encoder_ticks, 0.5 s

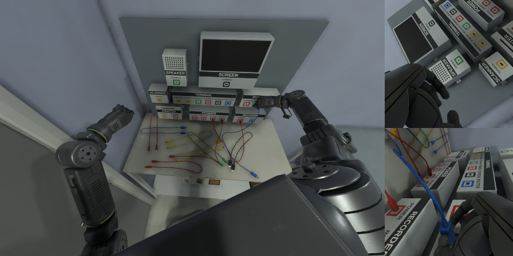R joints 24 61 -11 44 114 -61 -129, 515 -608 1060, 57 -23 -78, 43 90 5, 4, tips 17 27 91, 15 50 92, 5 38 52, -8 37 47, -18 35 43. L joints 11 2 -6 129 33 -61 -102, 542 97 1255, 98 6 -17, -6 100 0, 10, tips 14 -23 90, 14 -56 91, 6 -36 62, -8 -33 55, -18 -33 50. Torso joints 932. Base. Head -22 52. Camera 121 -29 1595, 57 -23 -79, -37 -93 0
2317,2740,1920,2554,3340,1352,576,4,17,27,91,15,50,92,5,38,52,-8,37,47,-18,35,43,2171,2071,1974,3517,2420,1351,888,10,14,-23,90,14,-56,91,6,-36,62,-8,-33,55,-18,-33,50,932,0,0,2048,1802,2640

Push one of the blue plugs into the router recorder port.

2394,2715,1896,2476,3314,1326,543,0,18,52,73,21,26,71,5,38,52,-8,37,47,-19,35,43,2174,2070,1973,3512,2418,1352,887,10,14,-23,90,14,-56,91,6,-36,62,-8,-33,55,-17,-33,49,932,0,0,2048,1802,2640
